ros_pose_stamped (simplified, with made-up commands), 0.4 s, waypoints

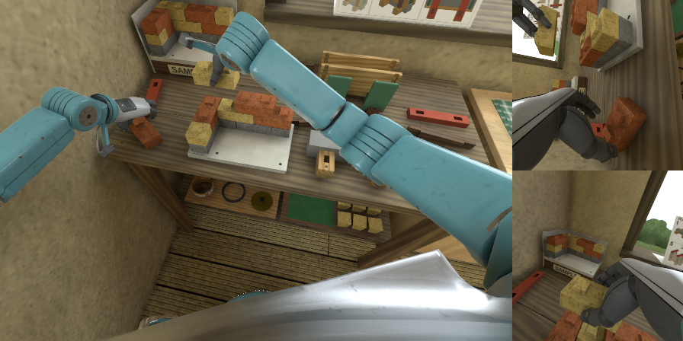R 656 -40 193, 31 38 -87, 89 -43 13, 46, tips 15 16 125, 21 78 125, 4 77 125. L 667 201 68, 47 27 -84, -50 87 0, 64, tips 16 -7 125, 21 -86 125, 4 -87 126. Base. Camera 130 -16 547, 52 -12 -84, -23 -97 0
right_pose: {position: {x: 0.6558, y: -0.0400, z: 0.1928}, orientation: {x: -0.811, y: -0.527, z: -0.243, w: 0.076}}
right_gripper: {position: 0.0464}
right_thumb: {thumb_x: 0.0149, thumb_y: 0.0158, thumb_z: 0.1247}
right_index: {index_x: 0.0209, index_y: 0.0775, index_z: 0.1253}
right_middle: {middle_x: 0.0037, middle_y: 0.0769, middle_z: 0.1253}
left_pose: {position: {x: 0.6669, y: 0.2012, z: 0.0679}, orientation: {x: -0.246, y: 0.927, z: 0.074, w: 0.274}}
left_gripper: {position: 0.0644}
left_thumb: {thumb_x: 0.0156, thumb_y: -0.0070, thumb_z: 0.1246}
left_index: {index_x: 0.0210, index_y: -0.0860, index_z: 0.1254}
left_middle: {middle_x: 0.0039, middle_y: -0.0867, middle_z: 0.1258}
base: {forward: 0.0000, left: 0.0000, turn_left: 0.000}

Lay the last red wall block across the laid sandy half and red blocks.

right_pose: {position: {x: 0.6632, y: -0.0292, z: 0.1390}, orientation: {x: -0.810, y: -0.526, z: -0.247, w: 0.077}}
right_gripper: {position: 0.0316}
right_thumb: {thumb_x: 0.0179, thumb_y: 0.0526, thumb_z: 0.1135}
right_index: {index_x: 0.0200, index_y: 0.0545, index_z: 0.1201}
right_middle: {middle_x: 0.0048, middle_y: 0.0616, middle_z: 0.1212}
left_pose: {position: {x: 0.6666, y: 0.2009, z: 0.0685}, orientation: {x: -0.246, y: 0.927, z: 0.073, w: 0.274}}
left_gripper: {position: 0.0641}
left_thumb: {thumb_x: 0.0157, thumb_y: -0.0063, thumb_z: 0.1247}
left_index: {index_x: 0.0210, index_y: -0.0864, index_z: 0.1254}
left_middle: {middle_x: 0.0039, middle_y: -0.0865, middle_z: 0.1258}
